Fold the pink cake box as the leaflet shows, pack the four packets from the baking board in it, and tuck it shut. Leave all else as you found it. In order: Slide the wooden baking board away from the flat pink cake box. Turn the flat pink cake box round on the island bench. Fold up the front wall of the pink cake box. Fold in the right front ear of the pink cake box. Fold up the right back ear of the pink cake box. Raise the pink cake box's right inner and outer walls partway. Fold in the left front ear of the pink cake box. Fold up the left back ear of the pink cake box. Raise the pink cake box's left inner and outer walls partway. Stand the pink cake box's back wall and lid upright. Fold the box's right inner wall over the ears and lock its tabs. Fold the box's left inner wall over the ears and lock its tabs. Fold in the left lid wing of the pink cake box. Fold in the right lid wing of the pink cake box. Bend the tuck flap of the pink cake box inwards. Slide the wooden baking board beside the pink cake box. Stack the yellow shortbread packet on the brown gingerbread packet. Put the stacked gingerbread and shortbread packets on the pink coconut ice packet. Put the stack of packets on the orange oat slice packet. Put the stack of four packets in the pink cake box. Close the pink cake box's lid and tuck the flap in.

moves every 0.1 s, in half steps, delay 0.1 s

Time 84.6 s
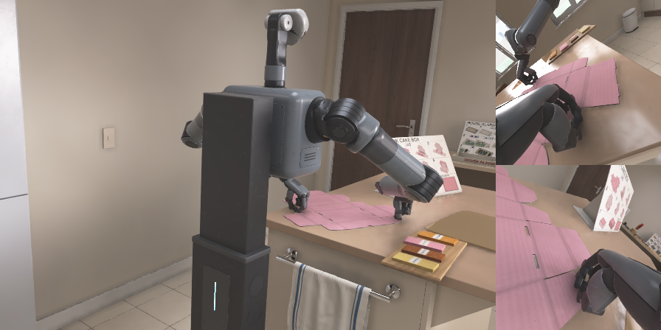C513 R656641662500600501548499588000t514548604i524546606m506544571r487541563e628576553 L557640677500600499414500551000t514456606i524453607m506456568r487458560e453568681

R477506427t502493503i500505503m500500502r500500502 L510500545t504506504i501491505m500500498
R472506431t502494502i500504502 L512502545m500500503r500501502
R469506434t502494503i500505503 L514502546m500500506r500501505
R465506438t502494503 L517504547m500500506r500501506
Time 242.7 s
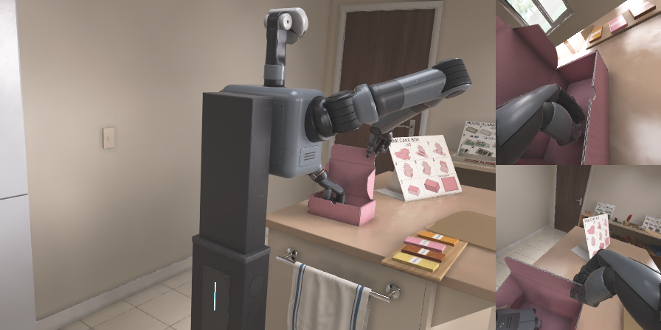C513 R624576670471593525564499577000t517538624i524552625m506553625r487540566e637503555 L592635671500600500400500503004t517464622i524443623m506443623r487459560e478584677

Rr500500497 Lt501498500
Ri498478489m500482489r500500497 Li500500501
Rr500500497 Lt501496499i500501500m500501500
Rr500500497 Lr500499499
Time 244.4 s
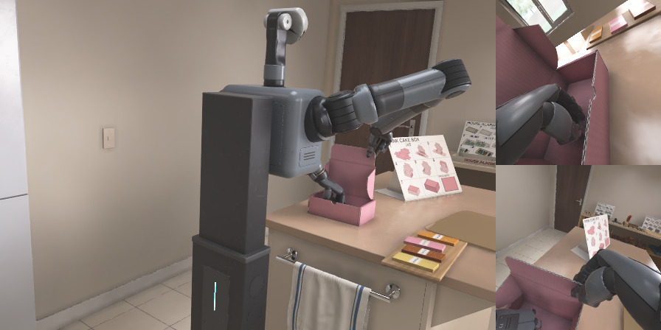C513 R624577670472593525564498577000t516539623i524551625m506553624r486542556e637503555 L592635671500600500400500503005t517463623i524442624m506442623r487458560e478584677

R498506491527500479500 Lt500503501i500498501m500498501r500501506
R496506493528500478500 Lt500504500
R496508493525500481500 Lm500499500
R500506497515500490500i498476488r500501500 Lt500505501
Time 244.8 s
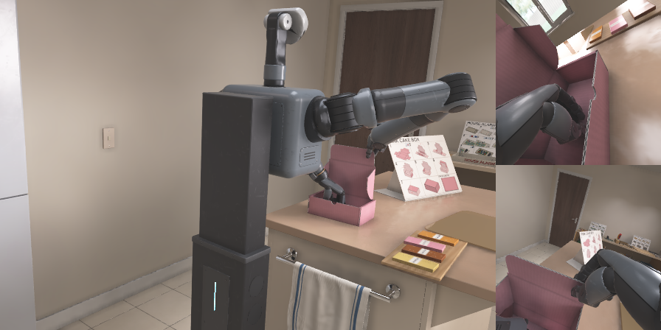C513 R622577669488589544561471574000t517540623i524552625m506553624r486542556e640515547 L592635671500600500400500503006t517464623i524442624m506441624r487460566e479584677

Li500496501
hold
R503502503 L503502503500500500500t501505502i500495501
Lm500499501
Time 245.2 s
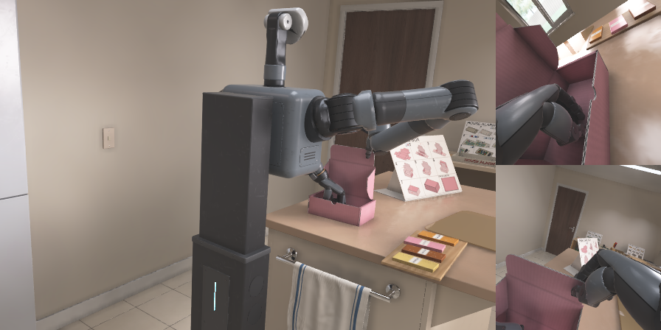C513 R622577668491587548560467572000t517540623i524553625m506553624r486543556e640516546 L592635671501600500400501503007t517465623i524442624m506440624r487460566e479584677

hold
Li500501500
Lm500501500
Lt499502501i500502500
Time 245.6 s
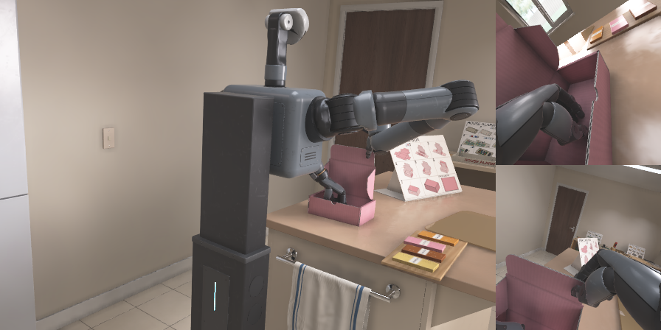C513 R622577668490587548561467572000t517540623i524553625m506553624r486543556e640516546 L592635672501600500400501503012t518468624i525438625m506439625r487460566e479584677

L500510500
L500516500t499501500
L498522501
L498526501
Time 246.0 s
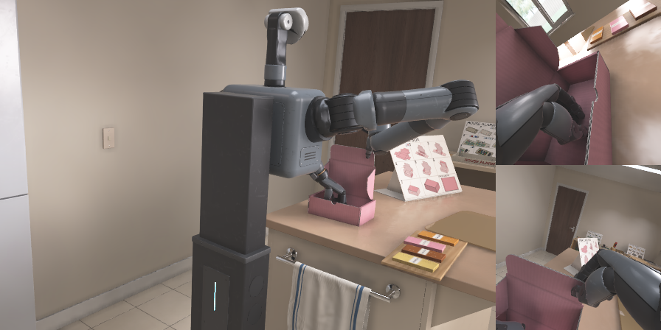C513 R622577668491587548561467572000t517540623i524553625m506553624r486543556e640516546 L593635671501600500400501503012t517469624i525440625m506440625r487460566e479584677

L498526501t499499500
L497526503
R504502505 Lt500498500
hold
R504504505502500499500 Lt500498500
R500506503511498491500 Lt500497500
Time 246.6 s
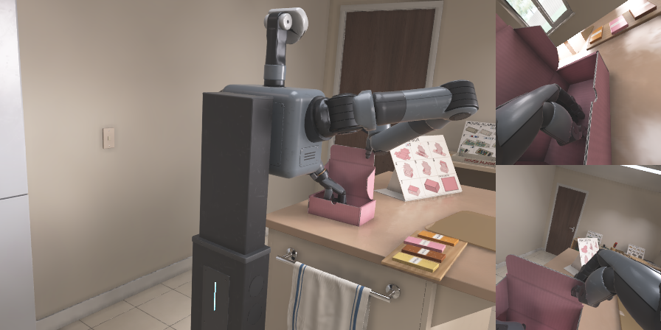C513 R622577668491587548560466572000t517540623i524553625m506553624r486543556e640517546 L593635671501600500400501503012t516468624i525440625m506440625r487460566e479584677

R496510501521496482500 Lt500497499
R493512501527494479500
R491514502528494478500t507535481i498474487m500483490
R490518501530496477500e504544499 Lt501496499
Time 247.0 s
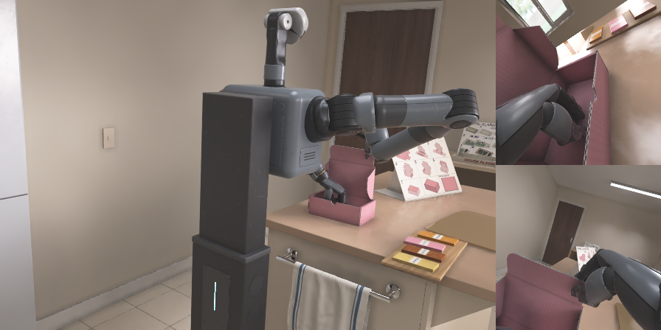C513 R621577667499581559554451568000t517540623i524553626m506552624r486543556e641523544 L593635671501600501400500503011t516468624i525440625m506440625r487460566e479584677

R489520499530498477500e504542505
R492520497530498477500e502544509
R493522495530500477500e501548513 Lt502496500
R496526498531500478500e502544517 Lm500499500
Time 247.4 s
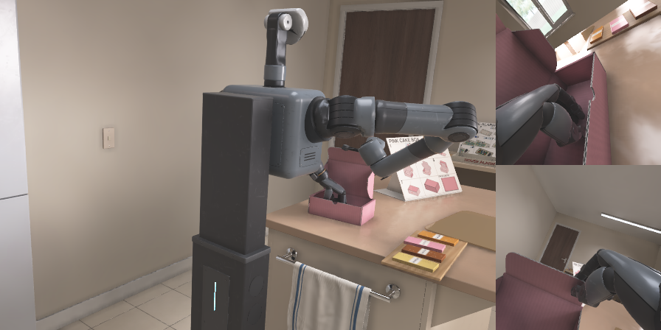C513 R620579666511565576542428556000t517540623i524553626m506552625r486543556e641531544 L593635671501600501400501503011t515468623i525440625m506440625r487460566e479584677

R498528501530500479500 Lt503495500
R498528504528500478500
R500530506528500478500
R504534510528500478500 Li500500499
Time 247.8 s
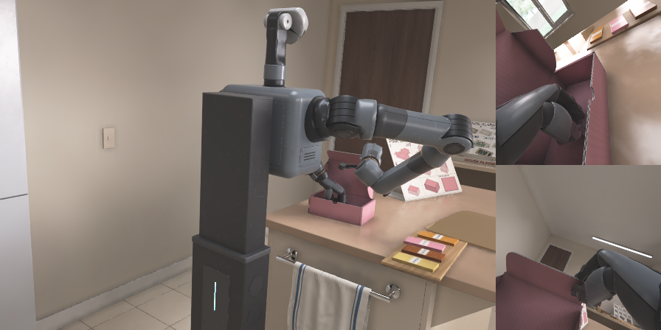C513 R618581665521540589526410534000t517540623i524553626m506553625r486543556e641543549 L593635671501600501400501503010t515466624i525439625m506439625r487460566e479584677

R507538515528500478500 Lt504497499
R511544519525500481500 Lt504497499
R514548522521500484500t506533482m500481489
R511538519511502491500e491528532 Li500500501m500501500
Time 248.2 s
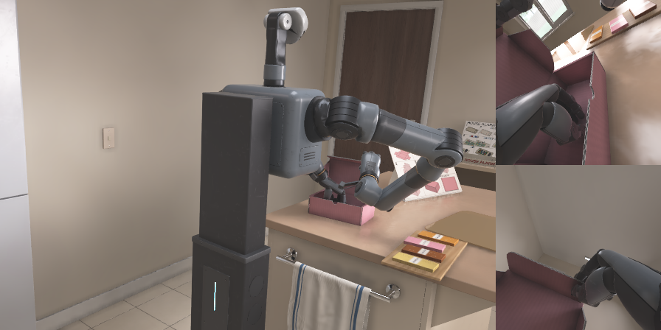C513 R619587666525516596511402514000t517540623i524553626m506553625r486543556e638554557 L592635672501600501400501503009t516466623i525439624m506440625r487460566e479584677

Lt504498500
hold
hold
R504504505500500500500 Lt505497500
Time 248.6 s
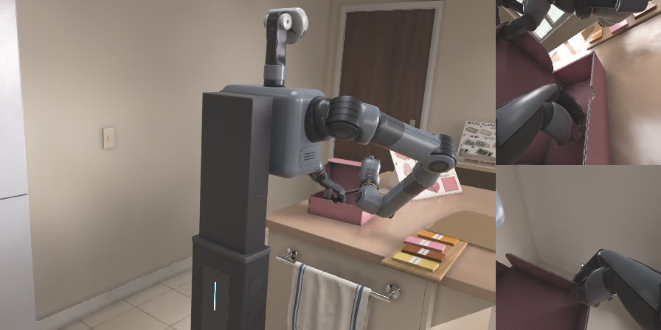C513 R620589668526511596507401510000t516539623i524552625m506553625r486543556e638555559 L593635672501600501400501503009t516466623i525440625m506440625r487460566e479584677

hold
Rt507535481
hold
R504504505500500500500
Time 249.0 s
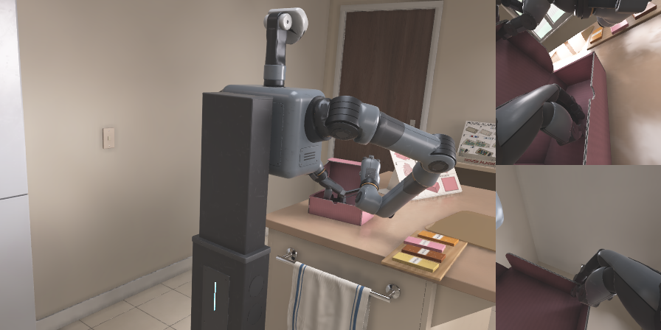C513 R620588668526510596507401509000t516539623i524552625m506553625r486543556e638555559 L593635672501600501400501503009t516466623i525440625m506440625r487460566e479584677

Lt505498500
Li500499500
R504506505
L499526498
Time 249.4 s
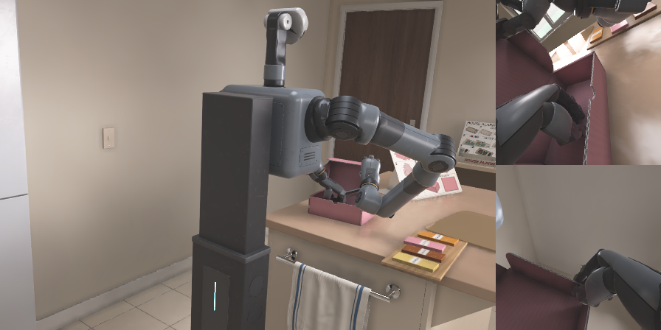C513 R620588668526509596506400508000t516539623i524552625m506553625r486543556e638555559 L593635672501600501400501503009t517466623i525440625m506440625r487460566e479584677

Rt503519493i499487495m500490495
Rt501500500i500499500m500499500
Rt500499500i500501500m500501500
Rt500499500i500504501m500501500 Lt504498501
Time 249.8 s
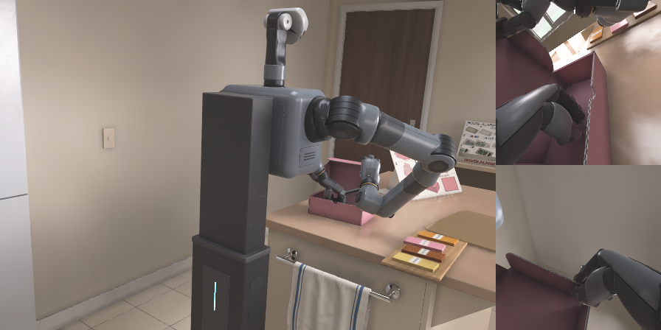C513 R620588667526509596506401508000t516538624i524553626m506553625r486543556e638555559 L593635672501600501400501503009t517466623i525440624m506440625r487460566e479584677

Rt500499499i500503499m500502499
Rt500498499i501506500m500502499
Rt500492500i501508499m500508499r500498504
Rt500489501i502516499m500513499r500497506 Lt504499500
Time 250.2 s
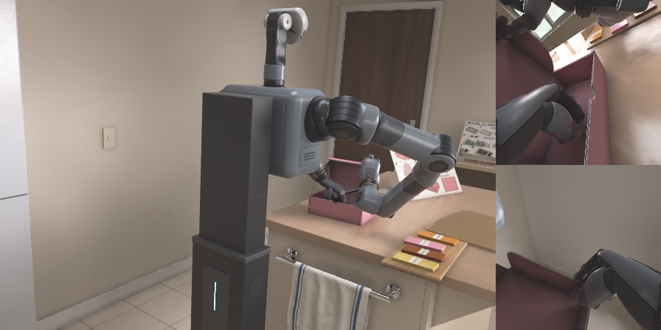C513 R620588668526509596506401508004t516536623i524557626m506557625r486543556e638555559 L593635672501600501400501503009t517466624i525440625m506440625r487460566e479584677

Rt500492500i501514497m500512498r500498507
Rt500496500i501509497m500509499r500499506
Rr500500504
Ri500500499m500498501 Lt504500499
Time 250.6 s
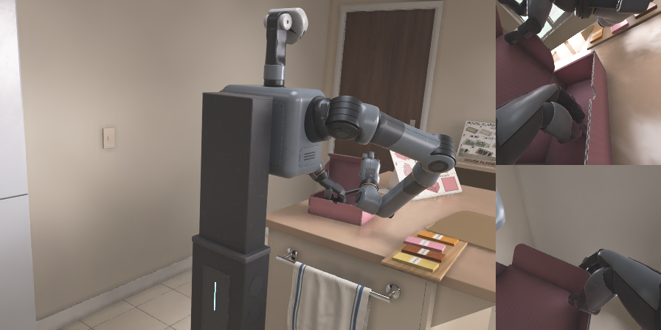C513 R620588668526510596507401508029t516527623i526573623m506571623r487540564e638555559 L593635672501600501400501503009t517466624i525439625m506440625r487460566e479584677

Ri500497500m500495501r500500501
Ri500496501r500500501
Ri499495501m500497500 Lt503499500
Ri499495501m500497500 Lm500499500
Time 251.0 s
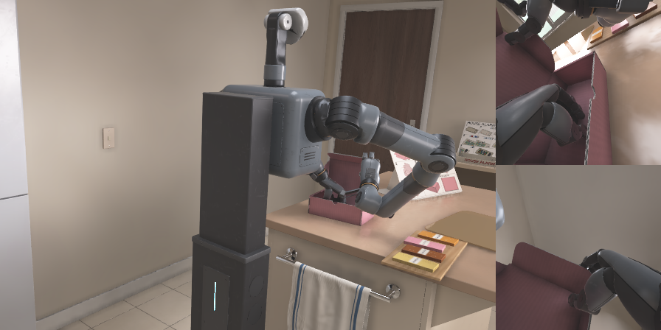C513 R620588668526510596507401508028t516526623i526572623m506569625r487540566e638555559 L593635672501600501400501503010t517467623i525440624m506441625r487460566e479584677

Ri499495501
Ri499495500
Ri500495500 Lt503499501
hold
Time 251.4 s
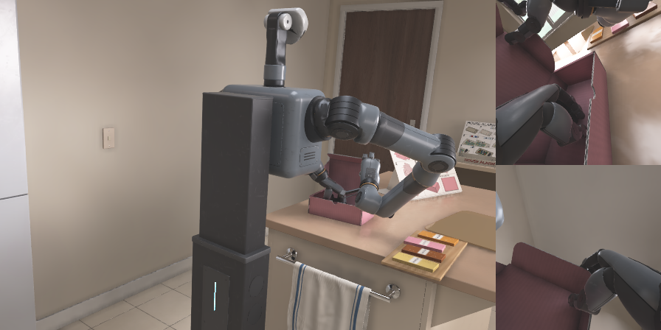C513 R620588668526510596507401508025t516526623i526569625m506567625r487540567e638555559 L593635672501600501400501503010t517467623i525440624m506440625r487460566e479584677

R503500500488500508500t501497500i500499500m500503499
R499494496475500517500i500500499m500503500
R496486493470500523500i500501500m500503500
R496480495470500523500t500499500i500501500
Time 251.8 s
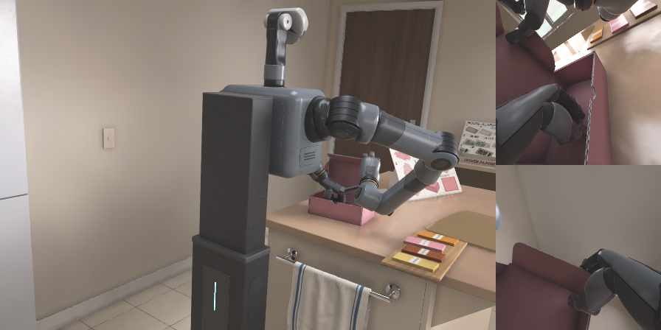C513 R619587667525523594515403520028t517524623i525568624m506569624r487540567e640549553 L593635672501600501400501503010t517466624i525440625m506440625r487460566e479584677

R500476500472498522500t500495500i501506500m500505500
R503474503472498522500t500490500i501511500m500510500e508446472 Lt502499500
R505476503469500522500
R505478506469500522500
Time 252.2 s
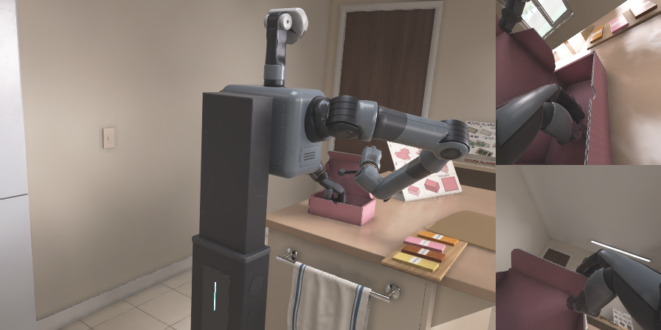C513 R619583666519544588529412538038t517519623i526574624m506574625r487540567e641541548 L593635672501600501400501503010t517466624i525439625m506440625r487460566e479584677

R505480506472500522500
R505484503472500522500 Li500501500
R504488502470500521500t500497500i500503500m500503500
R501490502470500521500t500497500
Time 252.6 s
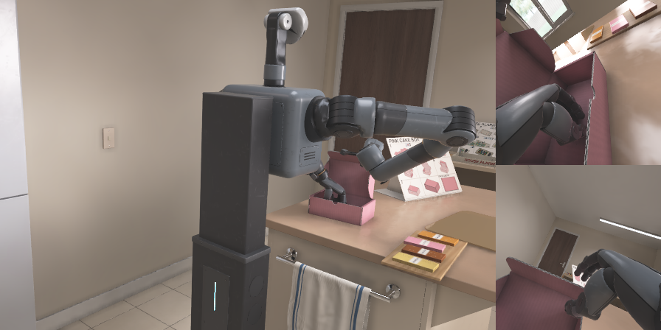C513 R619579666508568573544432558050t517514623i527580625m506580625r487540567e641530543 L593635672501600501400501503010t517466624i525440625m506440625r487460566e479584677

R504492499470500523500e496454493 L493506495498498501500
R509490495470500523500e493448492 L486472491498496501500
R516484488470500521500t500497500i500503500m500503500e490444488 L481434490500494500500
R524474482470500521500 L474414491500494500500t499501500
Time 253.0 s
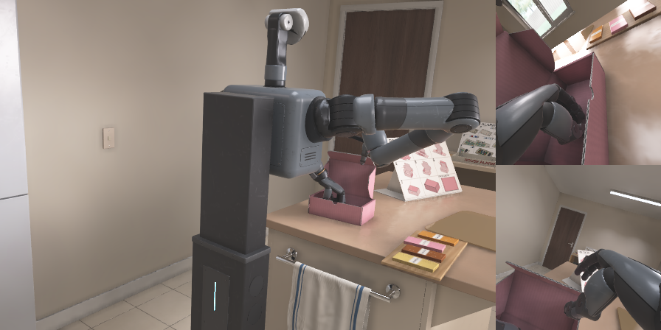C513 R620578665497581558553452570055t517511623i527582625m506583625r487540567e640523542 L591633671500600500400500502009t519466624i525440625m506440625r487460566e478583677

R521474482478500517500e489464475 L475432490500496500500t498501500
R509486489489500509500e495500485 L488468495i500499500
R504500499e504526489 L498494501
R505504503e505538490
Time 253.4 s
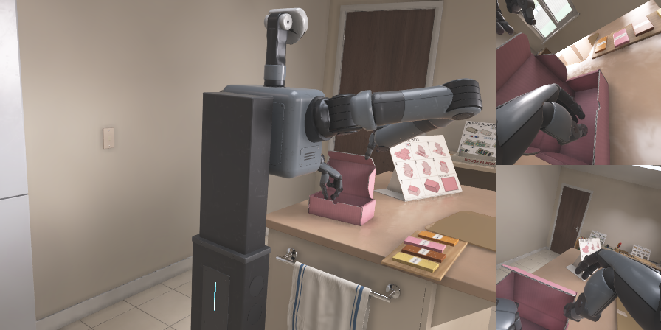C513 R623573662487588545557470576060t517509623i527585625m506585625r487540567e638517537 L587619669500600500400500498010t517466624i525440625m506440625r487460566e474580680

Re503540495
Re503540492
Re502542493
Re502546490
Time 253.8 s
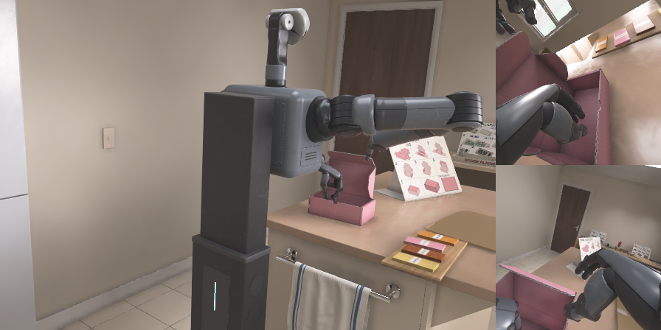C513 R623574662487589545557470576060t517509623i527585625m506585625r487540567e639526535 L587619670500600500400500498010t517466624i525440625m506440625r487460566e474580680

R500500500e502548493
R501500502502500499500e499550496
Re496556495
Re495560497
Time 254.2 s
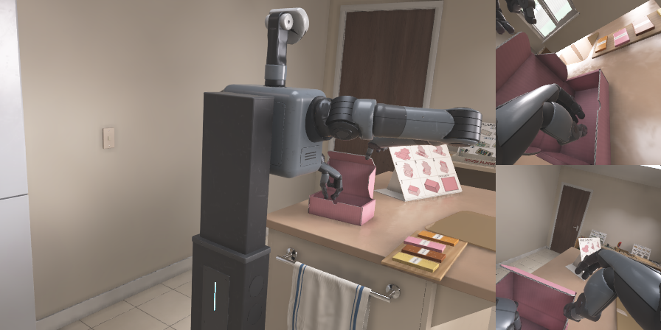C513 R623574662487588545557470576060t517509623i527585625m506585625r487540567e639537534 L587620670500600500400500498010t517466624i525440625m506440625r487460566e474580680

Re492564499
R500500500e489570499
Re486568502
R500500500e480576507
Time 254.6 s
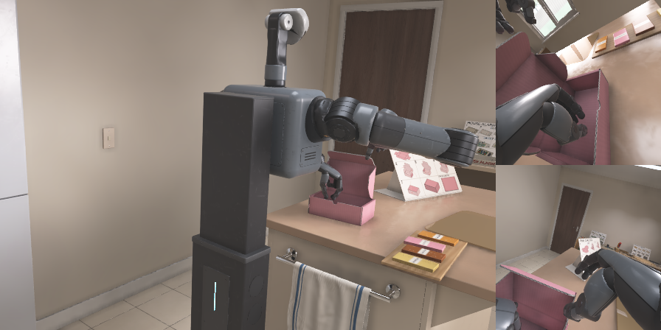C513 R623574662487588545557470576060t517509623i527585625m506585625r487540567e636551534 L587619669500600500400500498010t517466624i525439625m506440625r487460566e474580680

Re475582511
R500498500e469584513
Re462586520
R501500502e456584525
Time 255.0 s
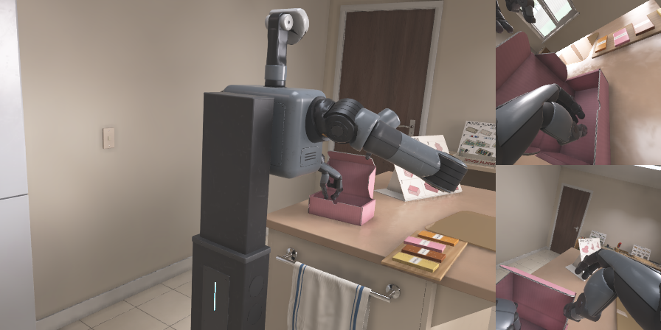C513 R623573662487588545557470576060t517509623i527585625m506585625r487540567e630569537 L587619669500600500400500498010t517466624i525439625m506440625r487460566e474580680

R522494489493500501500t500494500i501505500m500505500e476542515 L486482499500496500500
R552482471480496504500t500489500i501511500m500511500e513480497 L466450498500492500500
R570484455474492504500t500484500i501515500m500516500 L443438499500490500500
R577494449476488497500t500484499i501513500m500517500 L427448505498488501500
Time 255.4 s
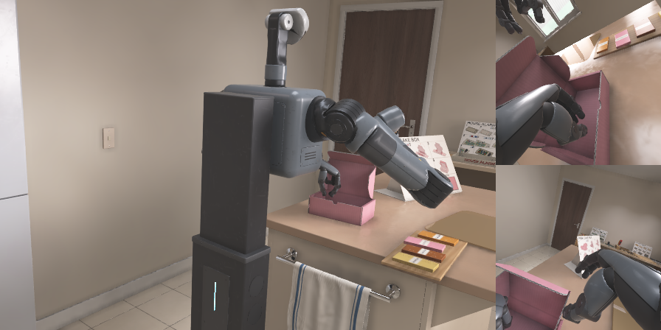C513 R630572658484592536556479580076t517501624i528593625m506593625r487540567e629569537 L582613669500600500400500494010t517466624i525439625m506440625r487460566e468577680

R576508444478486490500i501508499 L416464520498486501500
R574520439478486487500i501505499 L415474539500484500500
R564528431482490489500 L425480560500486500500
R555532423486496491500 L441482578500488503500
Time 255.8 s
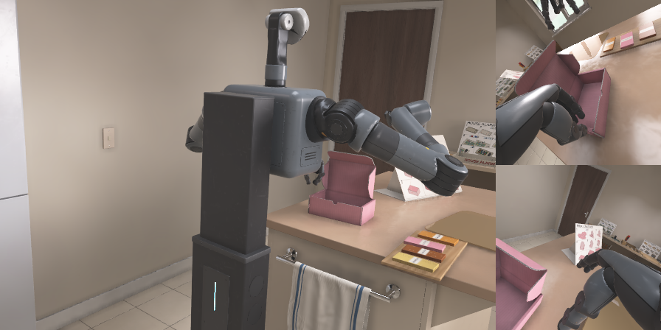C513 R647574644487597519547489588096t517488622i529605624m506607625r487540567e631561527 L565605675501600500401501484010t517466624i525439625m506440625r487460566e449568678

R547538417488502492500t500499500 L457484591500492503500
R540542412489504494500 L469484598500494500500
R532542409492508494500 L482488577500494500500
R528542407492510494500 L493494535
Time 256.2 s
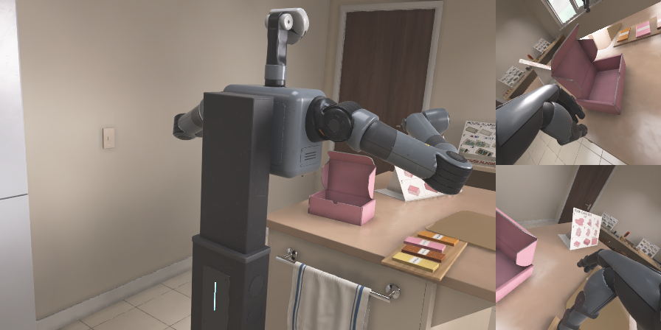C513 R656582627492599512547494588096t517487622i529606623m506607625r487540567e626558515 L556602693500600500402500478010t517466624i525439625m506440625r487460566e443560679

R525542407493510495500
R522544407493512495500
R522548409493512495500
R522552412495512497500
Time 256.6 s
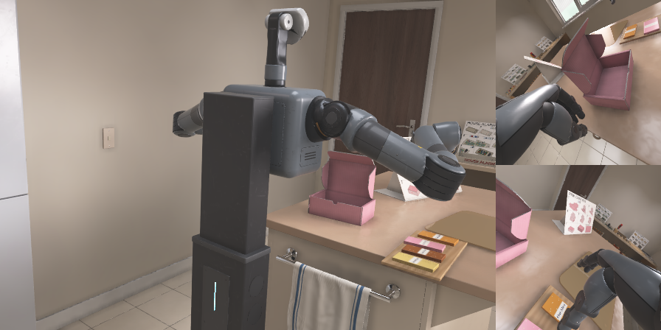C513 R662592604497600507554496584096t517487622i529606623m506607625r487540567e611560498 L555601697500600500403500477010t517466624i525439625m506440625r487460566e443558679

R520556416495512497500
R519558418495512497500
R518560423496512495500
R518562429496510495500
